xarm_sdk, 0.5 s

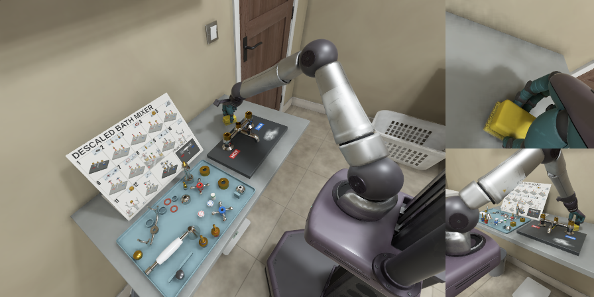R 709 -188 846, 0 0 -100, 89 -45 0, 35, tips 15 20 124, 24 70 126, 6 70 125, -10 41 65, -21 39 59. Base. Camera 121 470 1504, 50 -50 -71, -76 -65 -9
arm.set_servo_cartesian([709.3, -187.9, 845.6, -180.0, 0.1, 63.4])
arm.set_gripper_position(307)
arm.move_thumb(15.0, 20.2, 124.5)
arm.move_index(24.0, 69.7, 125.6)
arm.move_middle(6.2, 70.2, 125.4)
arm.move_ring(-9.7, 40.5, 64.9)
arm.move_little(-21.4, 39.1, 58.6)
base.move(0.0, 0.0, 0.0)

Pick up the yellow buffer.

arm.set_servo_cartesian([702.9, -188.5, 923.2, -179.9, 0.1, 62.8])
arm.set_gripper_position(167)
arm.move_thumb(20.2, 63.2, 107.3)
arm.move_index(20.7, 47.0, 118.5)
arm.move_middle(5.8, 49.2, 116.3)
arm.move_ring(-9.6, 40.4, 59.0)
arm.move_little(-20.0, 39.1, 54.4)
base.move(-0.1, -0.1, 0.0)
